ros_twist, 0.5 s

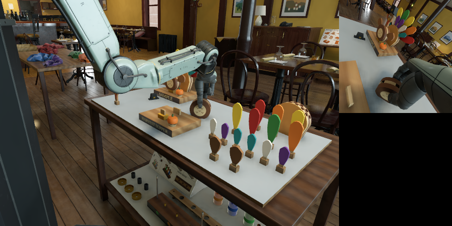R 492 425 82, 0 0 -100, 25 97 0, 30, tips 20 31 148, 31 80 150, 8 81 150, -13 49 76. Base. Camera 370 -538 420, -2 93 -38, 100 2 1

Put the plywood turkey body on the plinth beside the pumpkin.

twist: {linear: {x: -0.063, y: -0.037, z: 0.089}, angular: {x: -0.02, y: -0.01, z: -0.23}}
gripper: {position: 0.015}
thumb: {thumb_x: 0.001, thumb_y: 0.005, thumb_z: -0.001}
index: {index_x: 0.000, index_y: -0.003, index_z: 0.000}
middle: {middle_x: 0.000, middle_y: -0.002, middle_z: -0.002}
ring: {ring_x: 0.000, ring_y: 0.002, ring_z: -0.011}
cmd_vel: {linear: {x: 0.000, y: 0.000}, angular: {z: 0.000}}
